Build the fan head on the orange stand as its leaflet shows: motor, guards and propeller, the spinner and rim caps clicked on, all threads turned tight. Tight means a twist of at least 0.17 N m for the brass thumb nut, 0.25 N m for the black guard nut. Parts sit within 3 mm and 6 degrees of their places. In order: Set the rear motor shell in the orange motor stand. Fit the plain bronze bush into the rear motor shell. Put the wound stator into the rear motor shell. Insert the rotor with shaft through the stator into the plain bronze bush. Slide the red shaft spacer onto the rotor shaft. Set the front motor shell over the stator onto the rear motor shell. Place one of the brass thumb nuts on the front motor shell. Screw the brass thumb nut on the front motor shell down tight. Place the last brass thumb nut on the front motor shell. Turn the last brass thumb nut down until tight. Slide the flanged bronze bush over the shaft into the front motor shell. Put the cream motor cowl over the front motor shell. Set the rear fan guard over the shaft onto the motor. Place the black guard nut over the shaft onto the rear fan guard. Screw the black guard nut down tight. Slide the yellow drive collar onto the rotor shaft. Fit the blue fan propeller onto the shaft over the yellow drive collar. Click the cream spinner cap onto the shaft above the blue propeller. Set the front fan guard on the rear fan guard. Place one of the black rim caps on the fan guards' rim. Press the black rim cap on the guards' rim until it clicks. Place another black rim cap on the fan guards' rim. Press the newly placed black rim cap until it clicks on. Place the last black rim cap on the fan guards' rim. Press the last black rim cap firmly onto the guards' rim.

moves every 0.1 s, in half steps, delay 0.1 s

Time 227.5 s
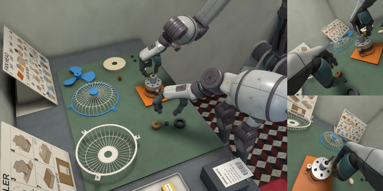C543 R501680493500600500400500497004t516539652i525574654m509554580e573673590 L521683431480598504596521484044t521474653i534410654m509410654e635601346

R500500500500498500500m500499502
R498500499500482500500t500499500i500500499e491484529
R499500502500458500500i500501500
R499500502499434502500t502499500i500501500
R499502502498420499500t501496499i500504500
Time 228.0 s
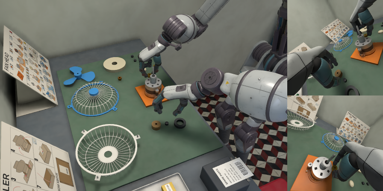C543 R501680493500600500401500485008t514537653i525576654m509554582e572670594 L521682431479598504596521484044t521474653i534410654m509410654e635601346

R499500502496416498500t504498500i499503500m500500503
R498498499496434498500t506507499i498497499m499501510
R500500500496462498500t506518497i500486497m500501507
R501500498496492498500t505526493i503477493m500501500
R501500498498516499500t504526492i504477492m500500496
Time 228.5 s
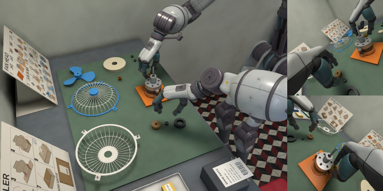C543 R501680493500600501426500433008t519537653i524576654m509554590e564657612 L520683431480598503596521484044t521474653i534410654m509410654e635601346

R501502498498542499500m500500496
R501502498500566500500t505525492m500500496
R501502498500582500500m500500496
R501500498502588501500t507524492i503480492
R501500498504570502500t505511497i501491497m500500499e517544416
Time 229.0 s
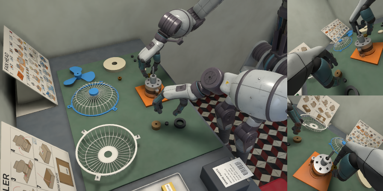C543 R501680493501600499405500467004t516540652i524574654m509555583e570667601 L521683431480598504596521484044t521474653i534410654m509410654e635601346

R501502498504538502500t503499500i500501500m500500502
R500504500504506502500t503497501i500502501
R499504502502484501500i500502500m500500502
R499504502502458501500t503498501i499502500
R500502500500434500500t502498500i499502500
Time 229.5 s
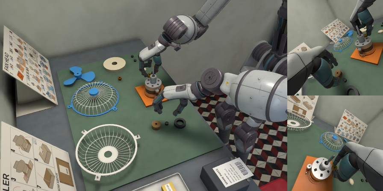C543 R501680493500600499400500493007t515538652i525576654m509555584e572671592 L521683431480598504596521484044t521474653i534410654m509410654e635601346

R500500500498420499500t501496500i499504500
R499500502498416499500t504499501i499503501m500500504
R499500502496434500500t505504501i500498501m500500508
R499498502496462500500t504505501
R500500500496494498500t502502500i500499500
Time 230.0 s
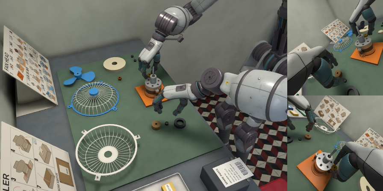C543 R501680493499600501423500436011t520535653i523580655m509554588e565658611 L521683431479598504596521484044t521474653i534410654m509410654e635601346

R501500498498518499500t501511497i501490497m500500499
R501500498498542499500t502519494i503483494m500499496
R500500500500566500500t502522493i503481493e526550439
R501500498500582500500t503522493i503480493m500500496
R501498498502586501500t505523492i504479492m500500496
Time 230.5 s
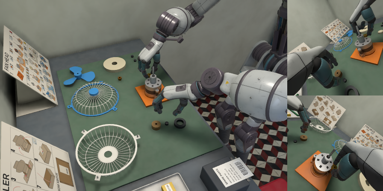C543 R501681493500600499411500454005t520539653i524576654m509554589e569663606 L521683431480598504596521484044t521474653i534410654m509410654e635601346

R500498500504566502500t508523492m500500496
R500498500504534502500t510523492i503480492m500500496
Rt512523493m500500496
hold
Rt513522493i502482493m500500497
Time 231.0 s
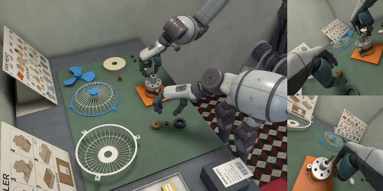C543 R501681493500600499400500497003t514540652i525574654m509554583e573672591 L521683431479598504596521484044t521474653i534410654m509410654e635601346

Rt506511497i501491497m500500499
R500498500500502500500t499500500i501500500m500500502
Ri501501500
Rt501500500i500501500
Rt501500500i499501500
